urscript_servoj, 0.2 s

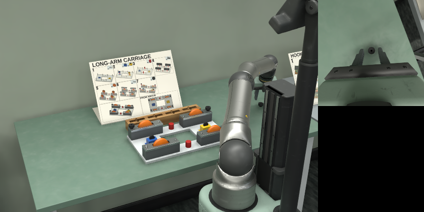R joints 121 70 -44 40 55 64 140, -495 -582 53, -13 -32 -94, -92 38 0, 43. Torso joints 466. Base. Camera 704 950 959, -35 -82 -45, -92 40 -3
servoj([2.1156, 1.2300, -0.7757, 0.6934, 0.9580, 1.1182, 2.4458])
rq_move(156)
set_torso([0.466])
set_base([0.000, 0.000, 0.0000])

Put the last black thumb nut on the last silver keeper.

servoj([2.1141, 1.2346, -0.7725, 0.7000, 0.9602, 1.1073, 2.4411])
